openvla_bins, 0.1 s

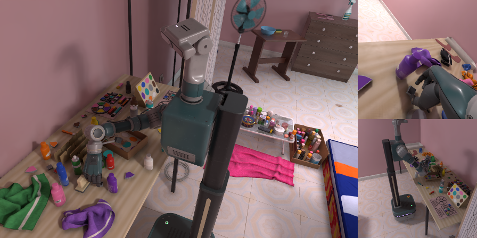R -359 277 1154, -8 79 61, 9 62 -78, 16, tips 15 25 124, 15 70 126, 6 43 74, -10 40 66, -21 39 59. Base. Camera 988, 9 -79 -61

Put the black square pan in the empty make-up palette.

128 129 129 128 129 128 43 128 128 128 128 128 128 128 128 128 128 128 128 128 128 128 128 128 128
